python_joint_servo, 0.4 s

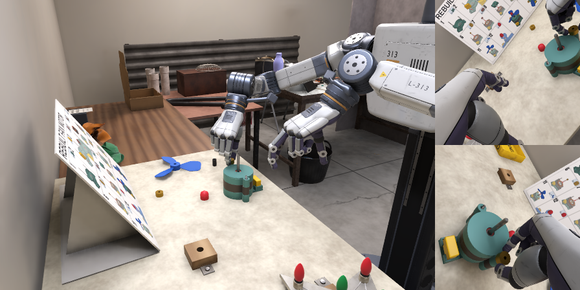R joints 56 44 -55 102 63 -65 6, 587 -154 84, 3 -1 -100, 75 66 2, 10, tips 15 29 125, 15 63 126, 6 44 74, -10 40 66, -21 39 59. L joints 80 39 -76 117 55 -79 57, 528 73 162, 0 0 -100, -94 34 0, 96, tips 15 11 123, 24 -104 125, 6 -104 125, -10 -40 66, -21 -39 60. Torso joints 667. Base. Camera 942 578 462, -36 -85 -38, -92 40 -2
right.servo_j([0.975, 0.774, -0.968, 1.773, 1.095, -1.141, 0.106])
right.gripper.move(0.010)
right.move_thumb(0.015, 0.029, 0.125)
right.move_index(0.015, 0.063, 0.126)
right.move_middle(0.006, 0.044, 0.074)
right.move_ring(-0.010, 0.040, 0.066)
right.move_little(-0.021, 0.039, 0.059)
left.servo_j([1.391, 0.682, -1.328, 2.042, 0.965, -1.387, 0.990])
left.gripper.move(0.096)
left.move_thumb(0.015, 0.011, 0.123)
left.move_index(0.024, -0.104, 0.125)
left.move_middle(0.006, -0.104, 0.125)
left.move_ring(-0.010, -0.040, 0.066)
left.move_little(-0.021, -0.039, 0.060)
torso.move(0.667)
base.move(0.000, 0.000, 0.000)

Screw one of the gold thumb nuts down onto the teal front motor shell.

right.servo_j([0.945, 0.738, -0.967, 1.865, 0.793, -1.278, 0.585])
right.gripper.move(0.000)
right.move_thumb(0.016, 0.044, 0.119)
right.move_index(0.017, 0.049, 0.121)
right.move_middle(0.006, 0.044, 0.071)
right.move_ring(-0.010, 0.040, 0.063)
right.move_little(-0.021, 0.040, 0.056)
left.move_index(0.024, -0.105, 0.125)
